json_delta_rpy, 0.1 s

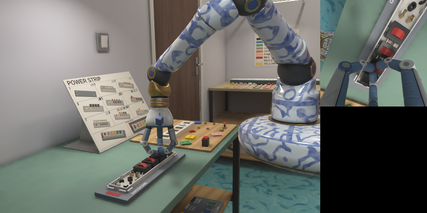R 417 291 36, -5 15 -99, 100 -2 -5, 8, tips 0 -6 131, 14 6 132, -14 6 132. Base. Camera 10 1021 348, 47 -86 -19, -88 -47 -4

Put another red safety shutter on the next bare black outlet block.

{"arm": {"grip": 0.04, "thumb": {"thumb_x": 0.0, "thumb_y": -2.1, "thumb_z": 0.0}, "index": {"index_x": 1.1, "index_y": 0.3, "index_z": -0.1}}}
